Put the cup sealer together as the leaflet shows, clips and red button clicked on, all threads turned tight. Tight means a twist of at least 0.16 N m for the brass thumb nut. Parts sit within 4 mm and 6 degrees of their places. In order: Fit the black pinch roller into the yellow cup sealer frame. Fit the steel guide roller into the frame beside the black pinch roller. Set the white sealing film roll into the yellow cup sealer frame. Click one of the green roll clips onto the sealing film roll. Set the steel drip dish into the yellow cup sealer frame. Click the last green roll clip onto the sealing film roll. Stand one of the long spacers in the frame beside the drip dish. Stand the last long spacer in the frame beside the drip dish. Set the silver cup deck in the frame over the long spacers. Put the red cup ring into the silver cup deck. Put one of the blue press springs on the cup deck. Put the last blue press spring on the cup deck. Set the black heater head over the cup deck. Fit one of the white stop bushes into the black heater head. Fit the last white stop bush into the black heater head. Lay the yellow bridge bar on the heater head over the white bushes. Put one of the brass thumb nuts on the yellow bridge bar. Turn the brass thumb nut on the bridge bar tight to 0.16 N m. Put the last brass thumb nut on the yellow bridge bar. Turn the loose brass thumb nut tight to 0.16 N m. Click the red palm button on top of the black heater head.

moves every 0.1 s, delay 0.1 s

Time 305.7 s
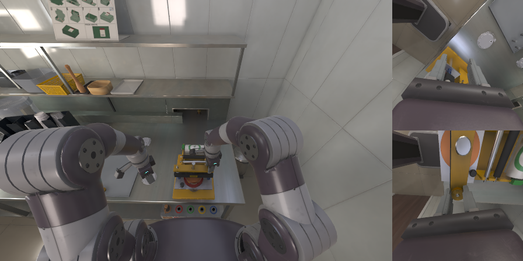C544 R517655340499600501477499597027e534549293 L444650325500600500444500583050e450542278

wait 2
R501500500500500500500
R501500500500505500500
R501500500500510500500
R501500500500508500500
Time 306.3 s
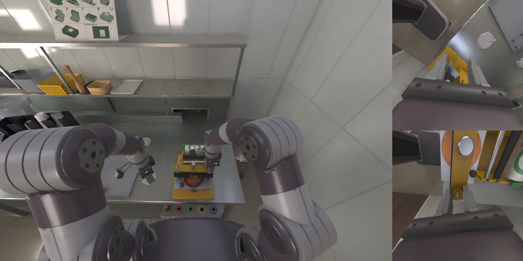C544 R516655340499600501474499597027e534549293 L444650325500600500444500583050e450542278

hold
hold
R501500500500512500500
R501500500500524500500
